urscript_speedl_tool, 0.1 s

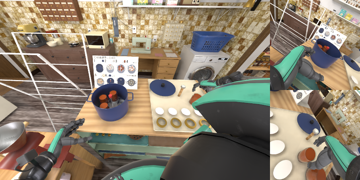R 487 473 476, 3 100 3, -53 -1 85, 72, tips 15 3 124, 24 90 126, 6 90 126, -10 40 66, -21 39 60. L -232 425 185, 68 47 56, 63 1 -77, 90, tips 15 6 124, 21 -99 126, 4 -100 125, -12 -100 122, -28 -100 105. Base. Head -32 42. Camera 599, 0 68 73, 100 -1 0

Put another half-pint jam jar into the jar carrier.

speedl(in_tool([0.002, 0.001, 0.063, 0.00, 0.00, 0.00]), a=5) # right
rq_move(78) # right
set_thumb([0.000, 0.041, 0.000]) # right
set_index([0.000, -0.042, 0.000]) # right
set_middle([0.000, -0.041, 0.000]) # right
set_ring([0.000, 0.000, 0.000]) # right
set_little([0.000, 0.000, 0.000]) # right
speedl(in_tool([0.000, 0.000, 0.000, 0.00, 0.00, 0.00]), a=5) # left
rq_move(16) # left
set_thumb([0.000, 0.000, 0.000]) # left
set_index([0.000, 0.000, 0.000]) # left
set_middle([0.000, 0.000, 0.000]) # left
set_ring([0.000, 0.000, 0.000]) # left
set_little([0.000, 0.000, 0.000]) # left
set_base([0.000, 0.000, 0.00])
set_head([0.00, 0.00])
